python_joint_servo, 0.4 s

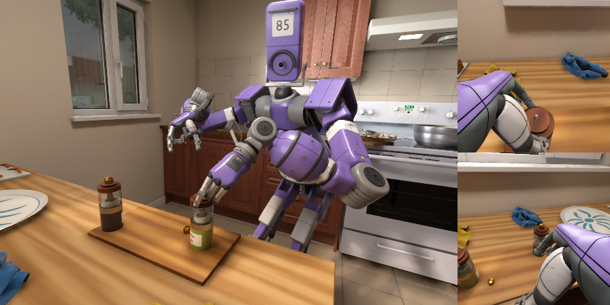R joints 88 44 -44 128 50 -87 85, 513 -77 224, 10 49 -87, 98 -19 0, 53, tips 15 0 124, 15 93 126, 7 43 74, -10 40 66. L joints 70 39 -37 118 26 -84 90, 584 137 142, 30 -46 -84, -84 -54 0, 34, tips 15 -13 124, 15 -78 125, 6 -45 63, -11 -43 56. Torso joints 372. Base. Camera 871 561 368, -64 -74 -21, -76 65 3
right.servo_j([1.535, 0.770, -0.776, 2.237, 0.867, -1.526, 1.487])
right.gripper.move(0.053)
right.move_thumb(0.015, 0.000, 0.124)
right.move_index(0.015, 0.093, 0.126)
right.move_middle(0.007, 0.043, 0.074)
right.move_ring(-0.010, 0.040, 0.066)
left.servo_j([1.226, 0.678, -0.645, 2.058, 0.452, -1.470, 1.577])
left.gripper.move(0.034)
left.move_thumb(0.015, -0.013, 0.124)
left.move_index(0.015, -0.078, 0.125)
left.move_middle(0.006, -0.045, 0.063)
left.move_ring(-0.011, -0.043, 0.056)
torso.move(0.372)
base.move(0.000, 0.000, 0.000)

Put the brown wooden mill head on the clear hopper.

right.servo_j([1.576, 0.643, -0.906, 2.109, 0.783, -1.514, 1.340])
right.gripper.move(0.033)
right.move_thumb(0.015, 0.016, 0.124)
right.move_index(0.015, 0.079, 0.126)
right.move_middle(0.007, 0.043, 0.075)
left.servo_j([1.225, 0.678, -0.646, 2.057, 0.452, -1.471, 1.577])
left.gripper.move(0.035)
left.move_thumb(0.015, -0.011, 0.124)
left.move_index(0.015, -0.080, 0.125)
